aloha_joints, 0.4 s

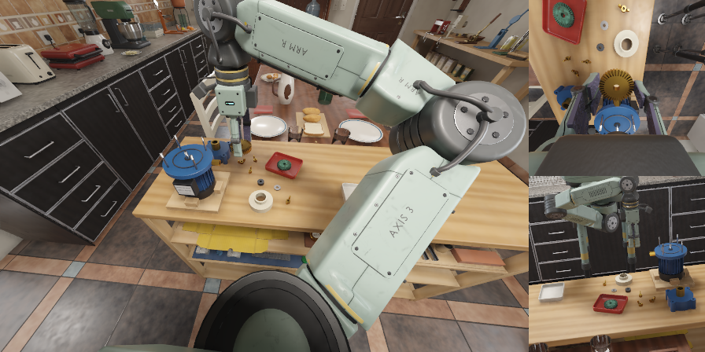R joints 48 118 -64 107 -54 104 -20, 601 101 218, -1 0 -100, -100 1 1, 54. Torso joints 599. Base. Head 5 47. Camera 236 7 489, 68 6 -73, 9 -100 0
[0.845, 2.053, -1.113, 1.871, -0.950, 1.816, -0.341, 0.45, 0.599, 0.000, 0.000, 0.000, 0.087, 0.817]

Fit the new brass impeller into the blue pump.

[0.486, 2.081, -1.157, 1.675, -0.985, 1.875, -0.168, 0.37, 0.600, 0.000, 0.000, 0.000, 0.088, 0.817]
